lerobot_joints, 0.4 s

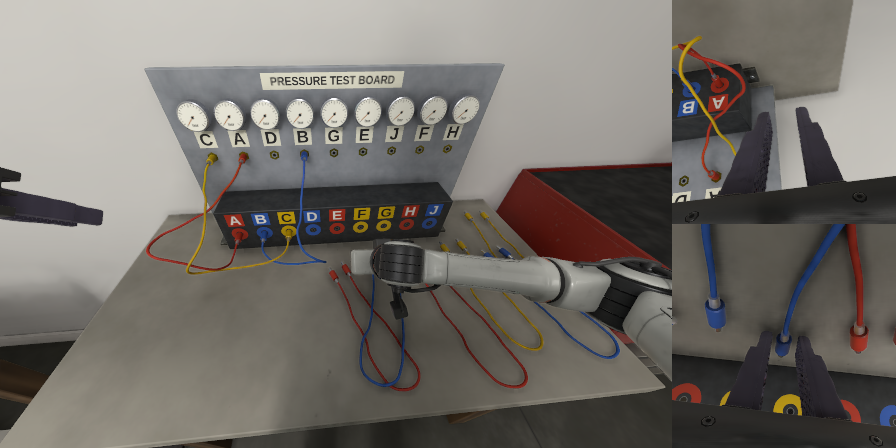R joints 62 36 -83 117 -154 85 -98, 525 -124 17, 65 -2 -76, 4 100 0, 26. L joints 117 90 -87 131 -97 82 -139, 442 369 264, 64 -1 -77, 0 100 0, 26. Torso joints 360. Base. Head -4 42. Camera 153 -6 486, 74 -5 -67, -7 -100 0
{"right_j1.pos": 62.3, "right_j2.pos": 36.4, "right_j3.pos": -82.8, "right_j4.pos": 116.8, "right_j5.pos": -153.8, "right_j6.pos": 85.0, "right_j7.pos": -97.7, "right_grip.pos": 20, "left_j1.pos": 116.6, "left_j2.pos": 90.0, "left_j3.pos": -87.2, "left_j4.pos": 130.7, "left_j5.pos": -96.6, "left_j6.pos": 81.9, "left_j7.pos": -138.9, "left_grip.pos": 21, "t1.pos": 360.4, "forward.pos": 0.0, "left.pos": 0.0, "turn_left.pos": 0.0, "pan.pos": -4.0, "tilt.pos": 42.0}

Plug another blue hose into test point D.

{"right_j1.pos": 62.2, "right_j2.pos": 36.4, "right_j3.pos": -82.8, "right_j4.pos": 116.8, "right_j5.pos": -153.8, "right_j6.pos": 84.9, "right_j7.pos": -97.6, "right_grip.pos": 0, "left_j1.pos": 116.6, "left_j2.pos": 89.9, "left_j3.pos": -87.2, "left_j4.pos": 130.6, "left_j5.pos": -96.6, "left_j6.pos": 81.9, "left_j7.pos": -138.9, "left_grip.pos": 21, "t1.pos": 360.2, "forward.pos": 0.2, "left.pos": 0.0, "turn_left.pos": 0.0, "pan.pos": -4.1, "tilt.pos": 42.0}
